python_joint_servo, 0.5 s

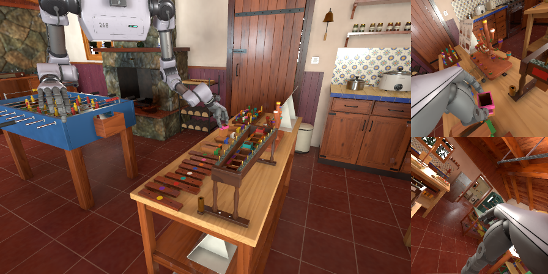R joints -43 5 139 0 -29 0, 330 -279 370, 50 -3 -87, 86 9 49, 96, tips 15 -12 123, 26 105 124, 5 106 125, -16 106 122, -40 102 103. L joints -24 10 101 -28 -79 125, 267 435 179, 28 3 -96, 33 -94 7, 16, tips 14 -24 124, 22 -67 125, 5 -43 68, -12 -41 61, -27 -38 55. Torso joints 711. Base. Camera 1176 -258 574, -78 50 -38, 54 84 -1
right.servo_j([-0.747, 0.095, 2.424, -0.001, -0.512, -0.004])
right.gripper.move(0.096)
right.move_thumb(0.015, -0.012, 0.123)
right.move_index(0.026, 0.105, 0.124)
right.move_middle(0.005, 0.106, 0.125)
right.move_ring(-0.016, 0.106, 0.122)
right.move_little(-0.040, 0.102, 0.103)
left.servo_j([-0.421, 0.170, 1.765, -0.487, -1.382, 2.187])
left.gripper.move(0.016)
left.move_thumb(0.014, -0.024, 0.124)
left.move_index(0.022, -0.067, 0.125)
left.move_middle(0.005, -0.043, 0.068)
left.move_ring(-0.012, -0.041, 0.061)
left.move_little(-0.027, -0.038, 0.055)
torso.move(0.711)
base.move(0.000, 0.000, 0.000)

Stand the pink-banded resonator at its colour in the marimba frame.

right.servo_j([-0.746, 0.096, 2.424, 0.001, -0.513, -0.004])
left.servo_j([-0.289, 0.073, 1.908, -0.513, -1.378, 1.780])
left.gripper.move(0.001)
left.move_thumb(0.016, -0.027, 0.124)
left.move_index(0.022, -0.064, 0.125)
left.move_middle(0.005, -0.043, 0.069)
left.move_ring(-0.011, -0.041, 0.061)
